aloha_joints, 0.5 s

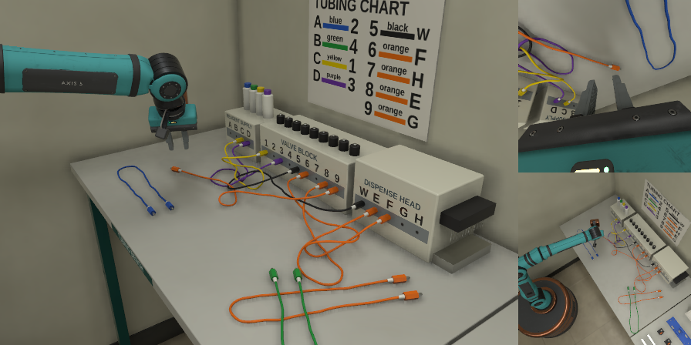R joints 14 8 92 27 69 -75, 784 -85 966, 29 37 -88, -79 61 -1, 27. Camera 196 -1045 1384, 61 68 -42, 73 -68 -3
[0.249, 0.141, 1.613, 0.478, 1.211, -1.302, 0.25]

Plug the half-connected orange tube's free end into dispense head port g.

[0.194, 0.116, 1.645, 0.481, 1.204, -1.285, 0.25]
